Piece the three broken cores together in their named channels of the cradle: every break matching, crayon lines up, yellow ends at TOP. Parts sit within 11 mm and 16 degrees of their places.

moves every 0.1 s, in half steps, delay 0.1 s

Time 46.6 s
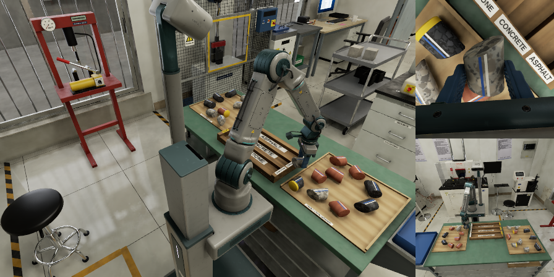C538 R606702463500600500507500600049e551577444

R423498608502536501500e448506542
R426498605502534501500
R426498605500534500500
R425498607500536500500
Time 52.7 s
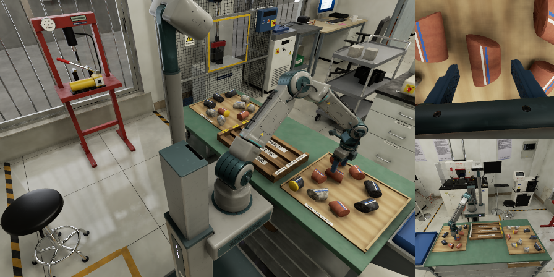C538 R650708457500600501584500555068e577599457

R500498500
hold
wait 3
R499498502
hold
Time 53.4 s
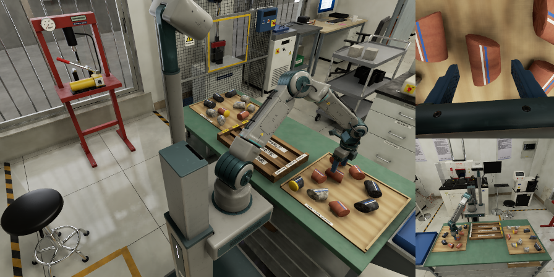C538 R651708457500600501584499555068e577599457

R500500500
hold
R501504498
R503510497499498502500
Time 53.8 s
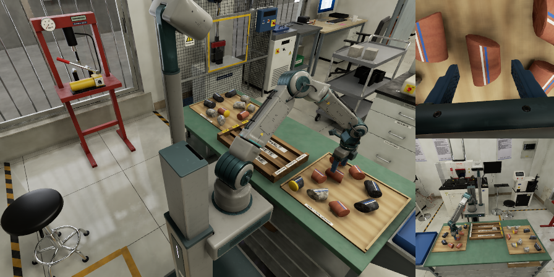C538 R650708457500600501584499555068e577599457

R504522495
R504534495
R501536496
R500532500
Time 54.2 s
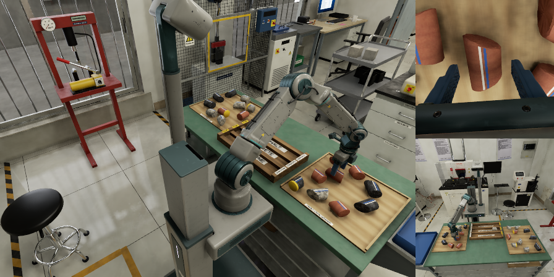C538 R651714456499600500583500555068e579602457

R500524500
R500516500
R500508500
hold
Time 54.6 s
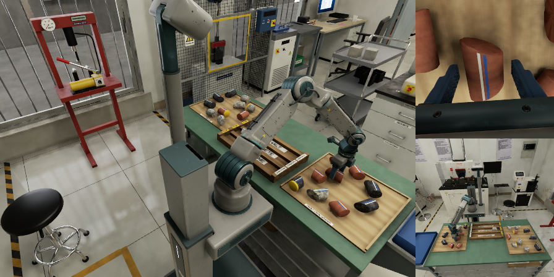C538 R651718456499600500583500555068e581605458

hold
hold
R501500498498500499470
hold
R498500499500500500500
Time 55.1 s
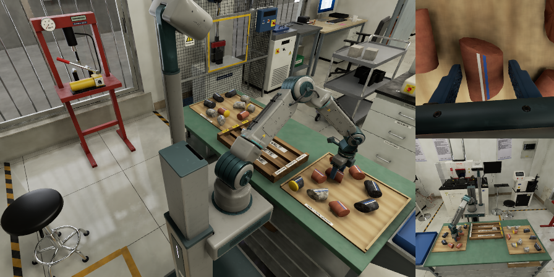C538 R651719456500600499583500555049e581605458

hold
R500492500
R500478500
R496456502500496500500
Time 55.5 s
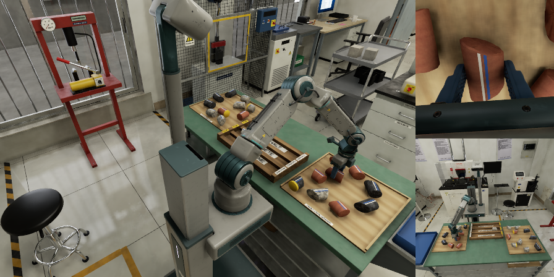C538 R651718456500600499583500555049e581605458

R486434504500488500500
R470428514500474500500
R451438524500456500500e447450491
R431460531500438500500
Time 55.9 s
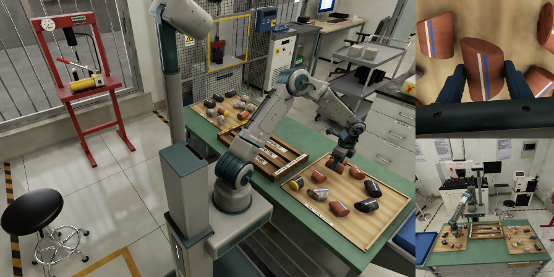C538 R647705458500600500574500567049e575597456

R418480538500422500500
R411492542500414500500
R410498544499414502500
R408498543499414502500
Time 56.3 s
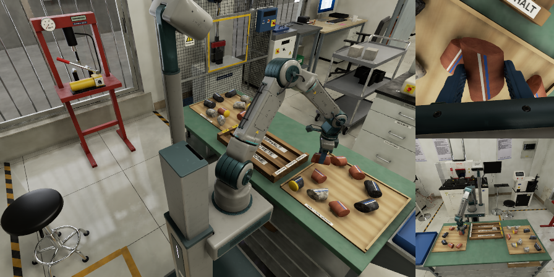C538 R629701467501600500524500597049e563586452

R408498543500414500500
R408498543500414500500
R408498543500414500500
R410498544499414502500
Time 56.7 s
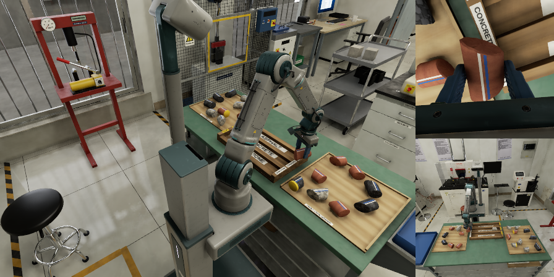C538 R609701476501600500460501591049e554580448

R410498544499414502500
R408500543500414500500
R408500543500414500500
R410498541499414502500
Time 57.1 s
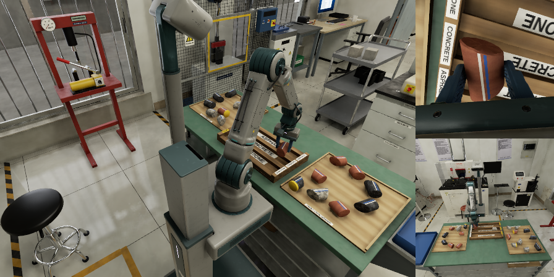C538 R589701486501600500412501547049e546576445

R411498542499414502500
R411498542500416500500
R412498541500418500500
R421500537500424500500
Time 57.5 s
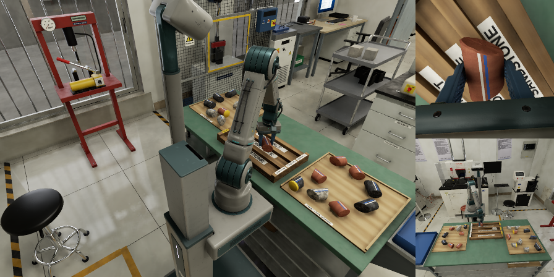C538 R569701496501600499401501484049e541575445

R434500531500436500500
R451498524500454503500
R467498514500472503500
R484498507500484500500
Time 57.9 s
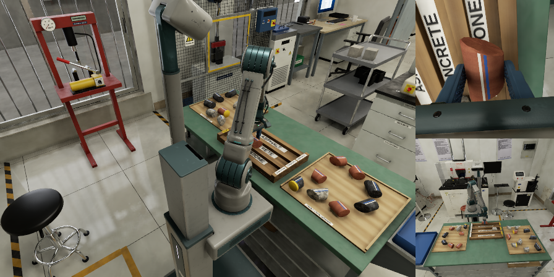C538 R556701502500600500417500444049e539575447

hold
hold
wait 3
R501498498
hold
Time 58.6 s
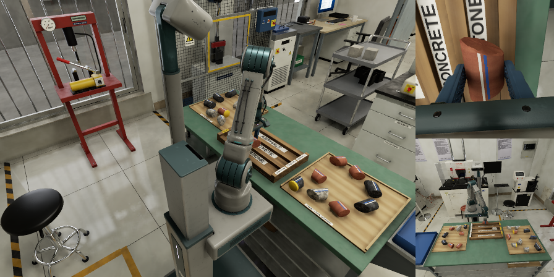C538 R554701502501600500420500441049e538575447

hold
hold
R499506502
R497516503502502501500
R497528503
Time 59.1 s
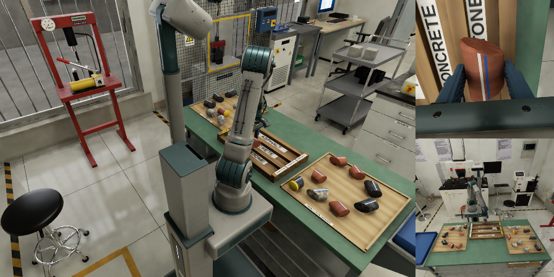C538 R554702502501600500420500441049e539575447

R499536502
R500540500
R500540500
R500536500
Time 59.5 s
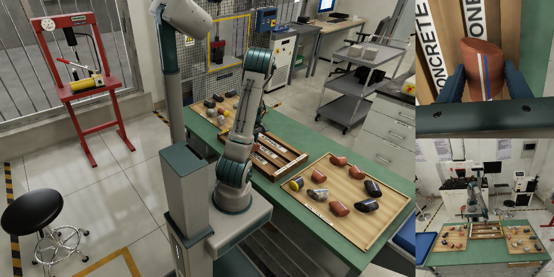C538 R554710503500600500419500441049e541578453

R500528500
R500518500
R500510500
R498506499
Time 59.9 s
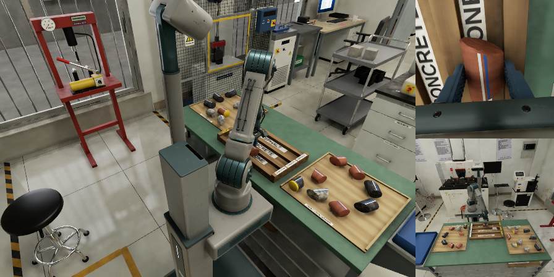C538 R554716503500600500419500441049e543582458

Re495500506
hold
hold
R500498500
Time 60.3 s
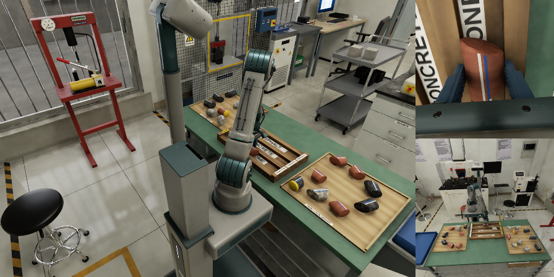C538 R554717503500600500419500441049e542582459

hold
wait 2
R500500500500500500511
hold
hold
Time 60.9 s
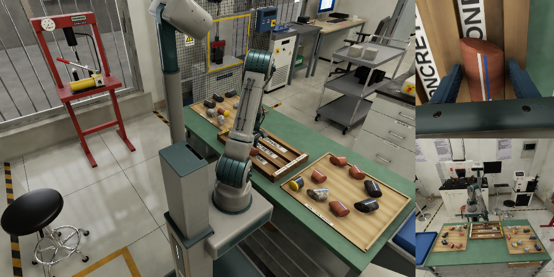C538 R554717503500600500419500441060e542582459

R500490500
R501478498
R501462498
R503450497
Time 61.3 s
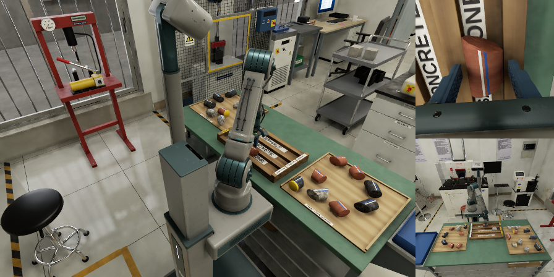C538 R554714503500600500419500441060e542581457

R516454487
R535470475500502500508
R563486457
R588496441499504502500
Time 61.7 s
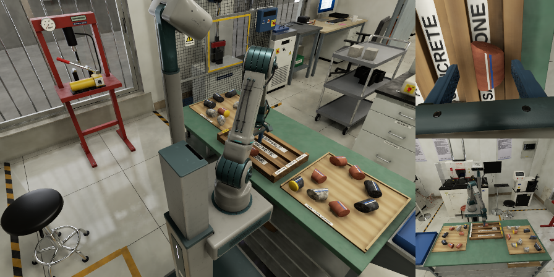C538 R560706499500600500419500442068e541576449

R602500430499506502500
R611502426500506500500
R612504425
R613504423500504500500
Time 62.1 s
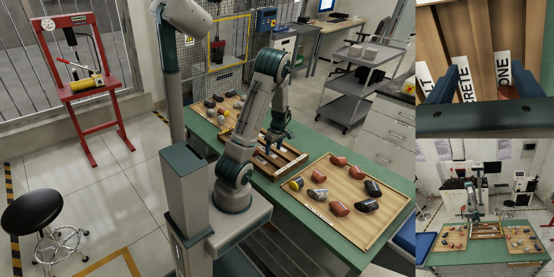C538 R582706484499600500417500445068e550575442

R613504423498506499500
R615504424498506499500
R611506426500506500500
R608506426500506500500
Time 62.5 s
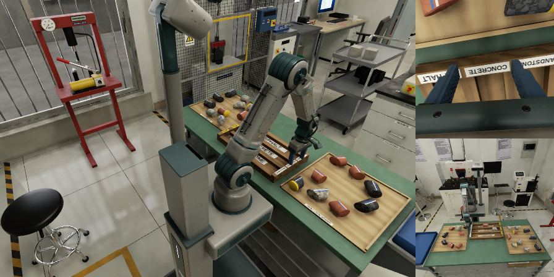C538 R607707467499600500415499448068e561578435

R594504436
R575504449498504499500
R552502463
R532500478
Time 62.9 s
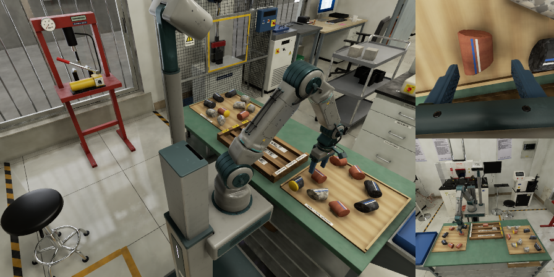C538 R626708454499600500413499451068e572582429

R516500490
hold
hold
R500500500
hold
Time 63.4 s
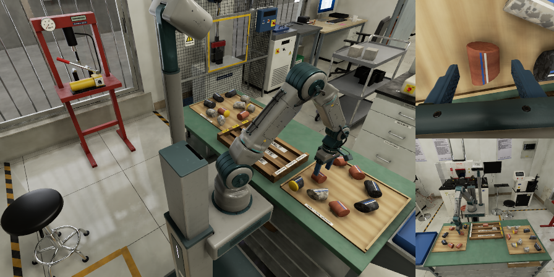C538 R629708452499600500413499451068e574584428

R500506503
R498512506501502498500
R498524509
R498534506
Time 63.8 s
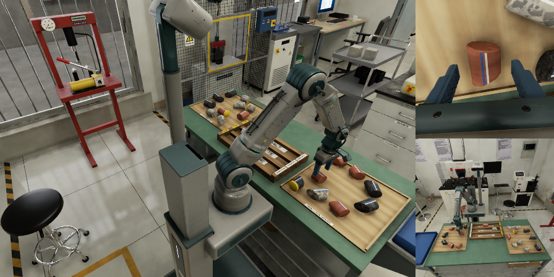C538 R629710453500600500412500452068e575584429

R499536504
R499530502
R500520500
R501512498
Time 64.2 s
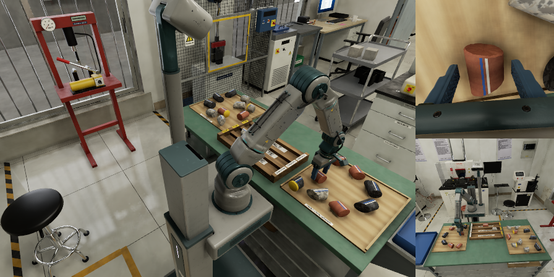C538 R628717454500600500412500452068e579588431

R501506498
hold
hold
R499500502500500500470
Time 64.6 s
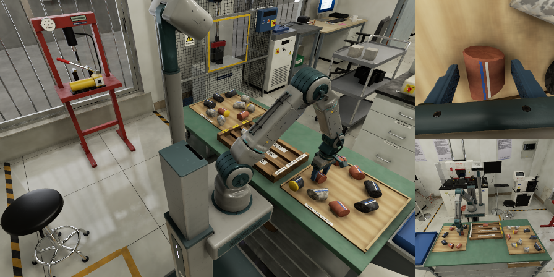C538 R629718453500600500412500452068e580588431

hold
R500500500
hold
hold
R500488500
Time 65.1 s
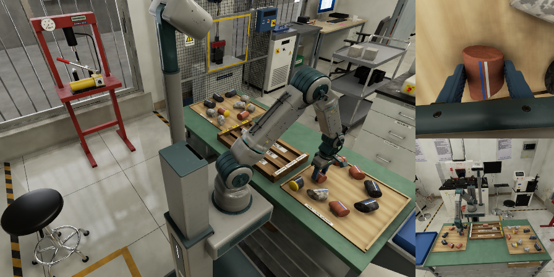C538 R629718453500600500412500452049e580588431

R499474502500502500500
R488450508500512500500
R474428518500524500500e442460506
R454430532500544500500e430458517
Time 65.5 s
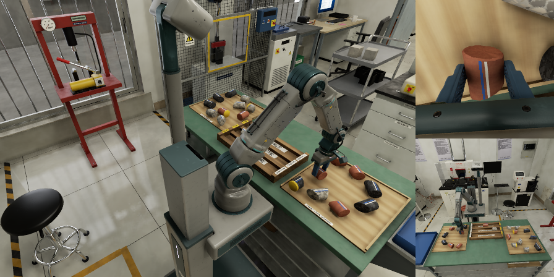C538 R627711455500600500409500457049e576585430

R436444548500564500500e428464523
R424468558500578500500e433474529
R417486563502584501500e439482535
R414496563502588501500
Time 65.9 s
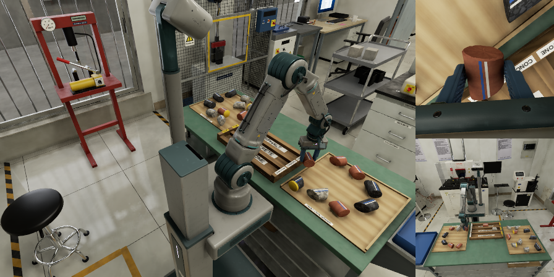C538 R613701466501600500400501506049e561577435

R413498565502588501500
R413498565500588503500
R413498565500590503500
R413500565500590500500
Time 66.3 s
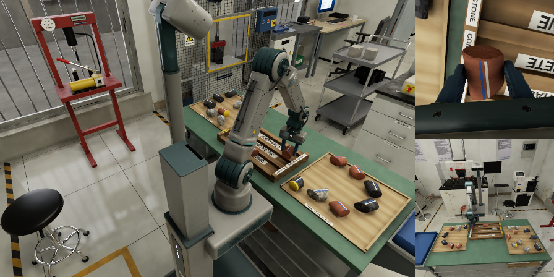C538 R594700480500600500425500567049e548575442

R411500564500588500500
R413498565502588501500
R416498565500590503500
R414498563500590503500
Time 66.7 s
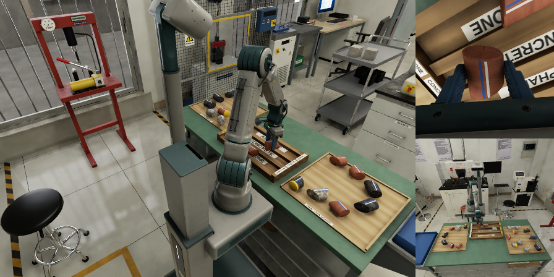C538 R575700494500600500483500599049e537575449

R413498565500588500500e437510533
R414498563500588500500e432514534
R418498562500586500500e437516530
R429500552500574500500
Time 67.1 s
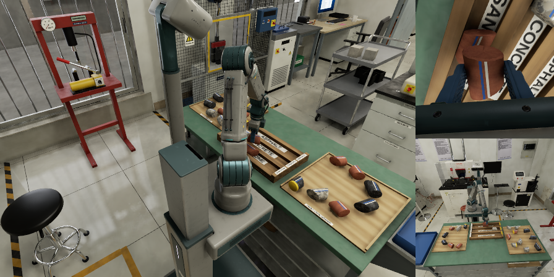C538 R556700508500600500548500588049e523577456

R442498543500560500500
R458498530502542501500
R474498518502526501500
R488498508500514500500
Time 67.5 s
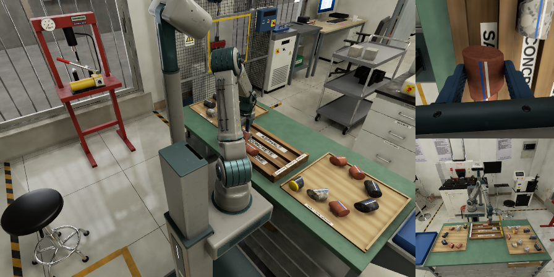C538 R544700517500600500578500562049e514580460

hold
hold
hold
hold
R503506500
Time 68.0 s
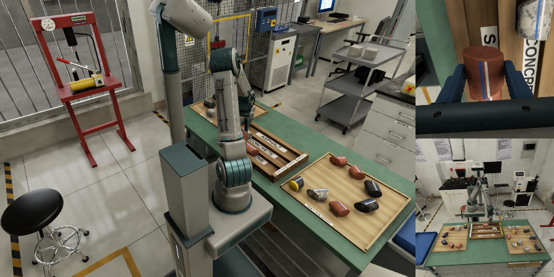C538 R544700517500600500581500559049e512580461

R504516498499498502500
R505528497
R503538497
R501542496
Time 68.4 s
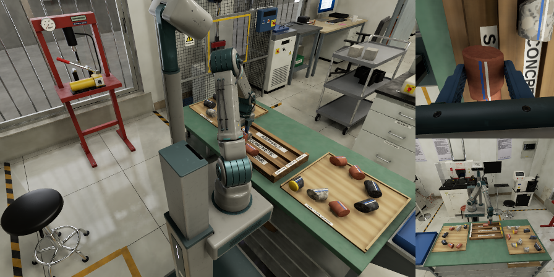C538 R544704517500600499580501559049e513582463

R503540497
R503534497
R503530497
R501520496
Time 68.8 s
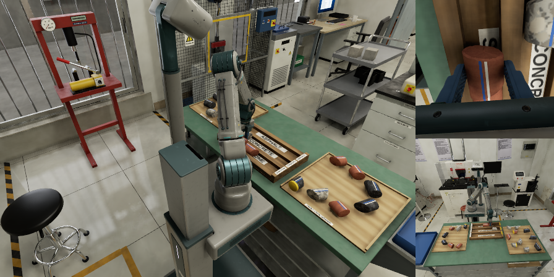C538 R545713516500600499580501559049e515586469

R500512497
hold
hold
hold
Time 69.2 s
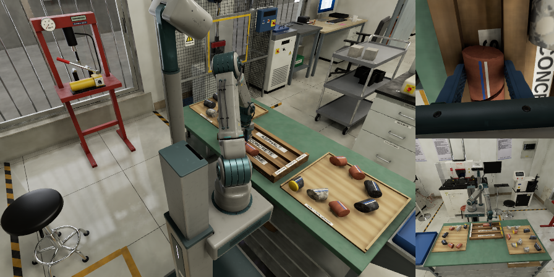C538 R545717516500600499580501559049e515587471

R500500500500500500511
hold
hold
R501500498
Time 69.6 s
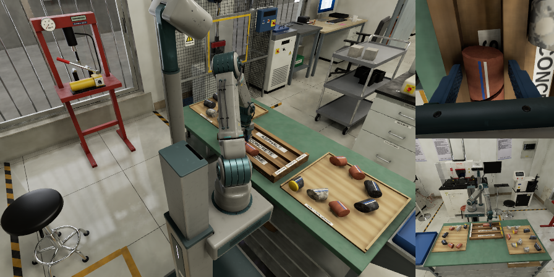C538 R545717516500600500580501559060e515587471

R501498498
R501488498
R501476498
R504460495
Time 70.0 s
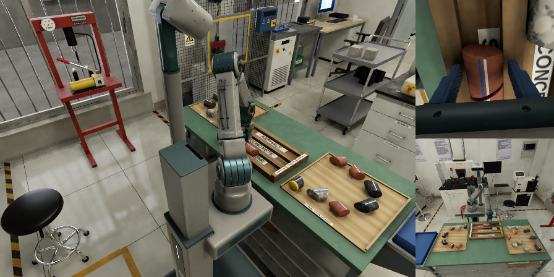C538 R545715516500600499580501560060e515587470

R509450489500498500500
R526458475500492500500
R548474459500486500508
R570488439500480500500
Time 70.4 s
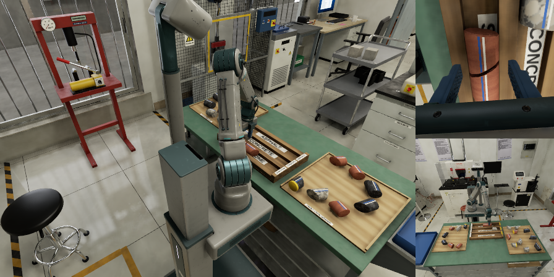C538 R549706512500600500578500563062e516582463

R586496424500474500500
R594500417500472500500
R596502416501470498500
R596502416501470498500
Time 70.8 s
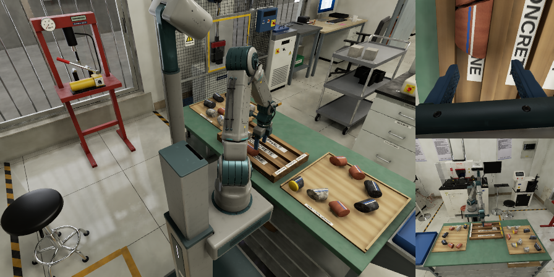C538 R568705496500600500564500577068e527578457

R597500414500472500500
R597500414500472500500
R598502416498470499500
R598502416498470499500
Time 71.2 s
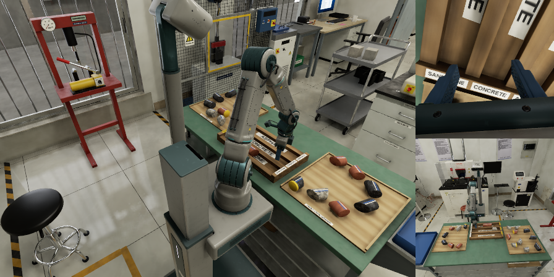C538 R589705477499600501546500589068e541576450

R596502416500472500500
R597502414501472498500
R597502414500470497500
R597502414498470499500
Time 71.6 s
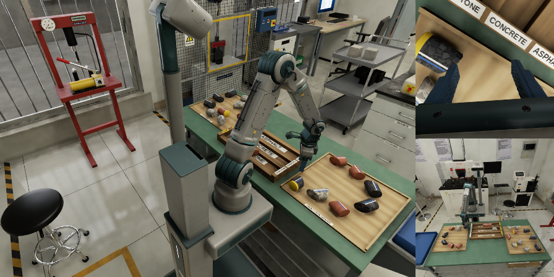C538 R610706458500600501525499597068e554578444

R597502417498472499500
R598502416501472498500
R597502414501470498500
R597502414498470499500
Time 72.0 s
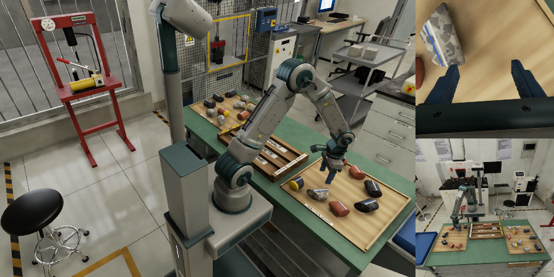C538 R632706440500600501503499600068e569583437

R596502416498472499500
R594502417498472499500
R590502419501474498500
R577502432501478498500
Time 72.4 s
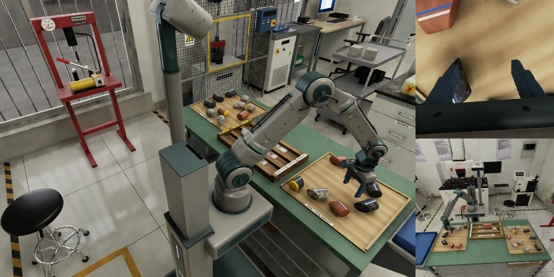C538 R652707421500600500481500598068e583590428

R562502445500482497500
R543502465498488499500
R524500478500492500500
R511500491
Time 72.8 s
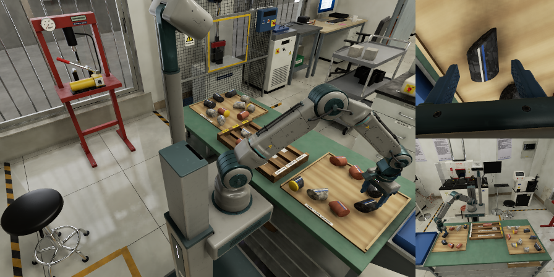C538 R664708411500600500470499595068e592597420

hold
hold
hold
R500500500
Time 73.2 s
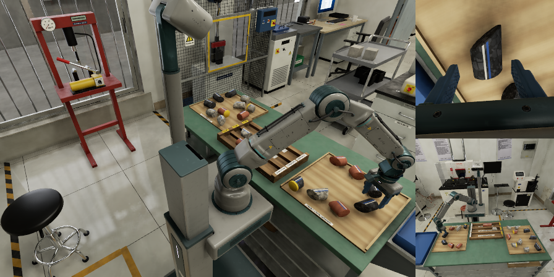C538 R665708410500600501469499595068e593598419

R502504501
R505512504498500499500
R505522507
R505534507
R503538503500498500500
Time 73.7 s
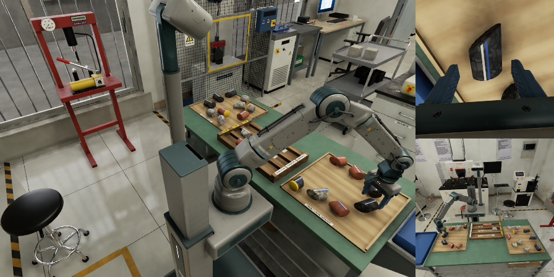C538 R666710411500600500469500595068e594600420

R503532500
R501524498
R500514500
R500508500
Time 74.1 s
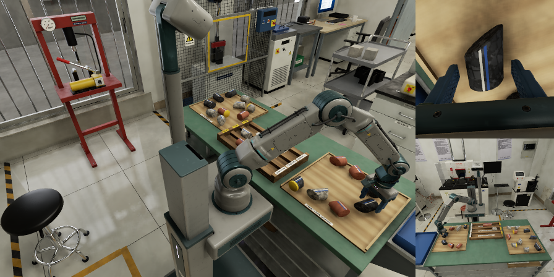C538 R666717411500600500468500595068e597604420

hold
hold
hold
R500500500500500500470
hold
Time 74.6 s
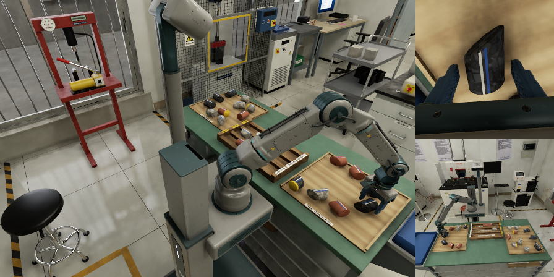C538 R666718411500600500468500595068e597604420

hold
hold
R498492499
R497478500
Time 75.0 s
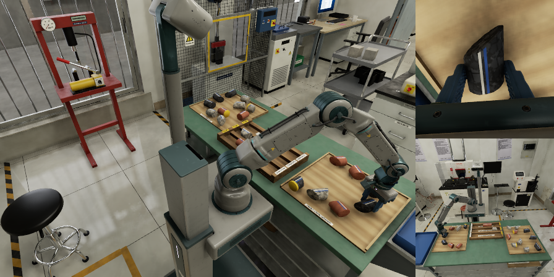C538 R666718411500600500468500595049e597604420

R492456509500496500500
R482434527500490500500e463458518
R464426551500478500500
R447436578500466500500
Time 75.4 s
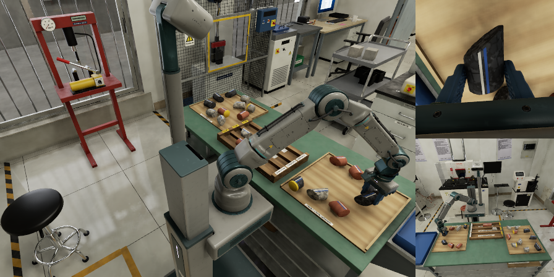C538 R664708415501600500463500593049e593599422

R434458596499458502500
R425480607499454502500
R421494614499452502500
R421498614500450500500
